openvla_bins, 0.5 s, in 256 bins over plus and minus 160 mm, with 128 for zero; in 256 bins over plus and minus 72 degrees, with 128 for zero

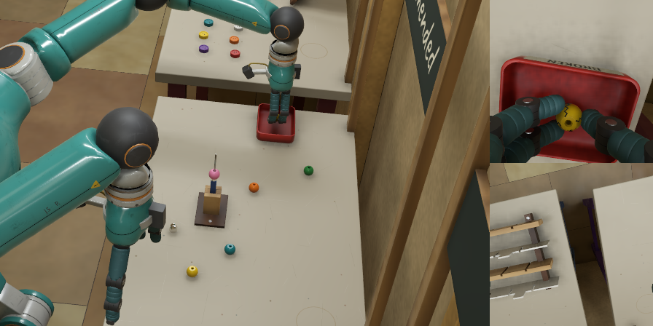R -153 145 1088, -8 74 67, 22 -64 74, 126, tips 0 -75 146, 12 74 147, -12 74 147. L 69 -110 1806, -7 74 67, -6 -67 74, 11, tips 0 15 145, 12 -13 146, -12 -13 146. Base. Camera 1150, 8 -74 -66

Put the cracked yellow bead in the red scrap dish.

128 128 128 128 128 128 255 128 128 128 128 128 128 128 128 128 127 135 134 128 128 128 0 128 129 129 128 127 128 128 127 128 128 128 128
